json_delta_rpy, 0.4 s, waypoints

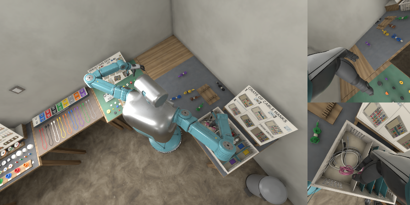R 164 -450 172, -43 42 -80, 50 -63 -60, 3, tips 15 33 124, 16 56 126, 7 45 62. L 348 345 308, 0 0 -100, -83 56 0, 96, tips 15 12 123, 21 -106 124, 4 -106 125. Base. Camera -209 -330 1450, 27 32 -91, 45 -88 -17

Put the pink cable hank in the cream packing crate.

{"right": {"position": {"x": -29.3, "y": -36.8, "z": -1.1}, "rotation": {"roll": -13.9, "pitch": -1.5, "yaw": -30.2}, "grip": 0.00, "thumb": {"thumb_x": 1.1, "thumb_y": 10.1, "thumb_z": -2.7}, "index": {"index_x": 1.8, "index_y": -10.5, "index_z": -3.6}, "middle": {"middle_x": 0.0, "middle_y": 0.0, "middle_z": 0.4}}, "left": {"position": {"x": 0.0, "y": 0.1, "z": 0.1}}, "base": {"forward": 0.1, "left": 0.0, "turn_left": 0.0}}
